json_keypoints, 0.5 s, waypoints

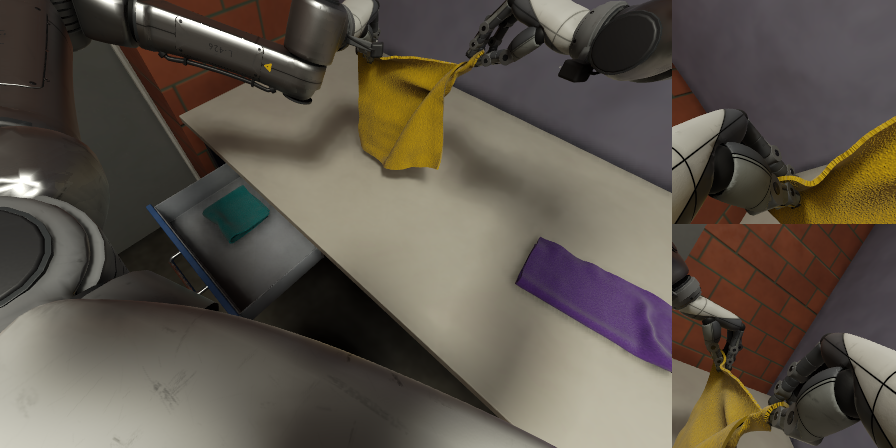R 668 -15 1177, 33 46 -82, 59 58 56, 0, tips 18 46 134, 25 61 136, 7 58 137, -11 52 131. L 723 192 1118, 50 -9 -86, -87 -3 -50, 0, tips 17 -42 136, 25 -54 136, 6 -55 137, -11 -52 132. Base. Head 22 58. Camera 119 27 1431, 49 20 -85, 37 -93 0
{"right": {"points": [628.5, -70.7, 1275.3, 662.2, -20.9, 1171.0, 674.0, -9.3, 1182.2], "thumb": [17.8, 46.0, 133.7], "index": [25.1, 60.8, 136.1], "middle": [7.3, 58.1, 136.8], "ring": [-11.3, 51.5, 130.9]}, "left": {"points": [662.8, 203.4, 1221.5, 714.1, 191.7, 1113.2, 731.4, 192.3, 1123.2], "thumb": [17.0, -42.1, 136.2], "index": [25.0, -54.3, 135.7], "middle": [6.0, -55.4, 136.8], "ring": [-11.3, -51.6, 131.6]}, "base": [0.0, 0.0, 0.000], "head": [0.384, 1.012]}

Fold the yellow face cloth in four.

{"right": {"points": [611.8, -64.0, 1270.3, 664.7, -23.0, 1170.2, 670.8, -7.7, 1181.7], "thumb": [19.8, 64.4, 126.5], "index": [22.2, 45.6, 130.0], "middle": [6.0, 49.8, 132.7]}, "left": {"points": [663.6, 204.1, 1220.9, 715.1, 191.2, 1112.8, 732.4, 191.9, 1122.8], "thumb": [20.9, -70.7, 125.0], "index": [22.0, -40.9, 130.5], "middle": [5.8, -46.5, 131.6], "ring": [-11.3, -52.1, 131.6]}, "base": [0.0, 0.1, 0.000]}
